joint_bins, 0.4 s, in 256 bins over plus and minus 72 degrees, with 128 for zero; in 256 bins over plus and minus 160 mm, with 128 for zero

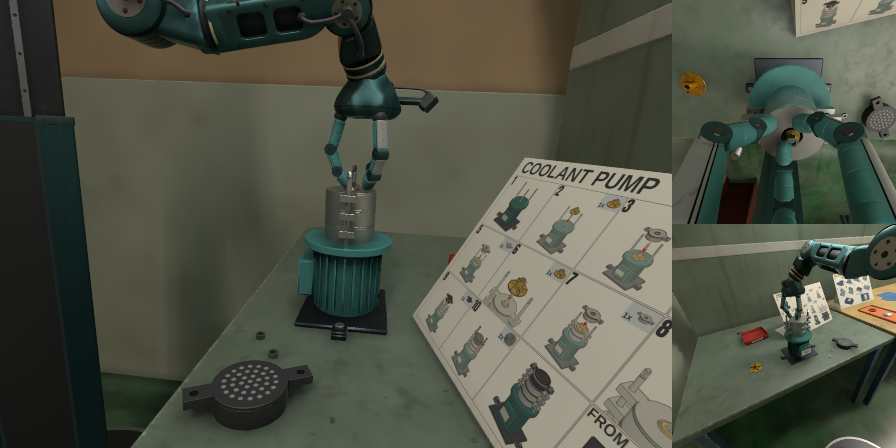R joints -42 32 68 34 -78 123, 421 391 220, -1 0 -100, 14 -99 0, 23, tips 0 -18 152, 16 9 152, -20 12 153. Torso joints 834. Base. Camera 811 -71 287, -67 70 -23, 71 70 5

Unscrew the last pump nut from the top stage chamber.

127 118 146 127 122 133 32 128 128 128 129 129 128 129 128 128 128 128 128 128
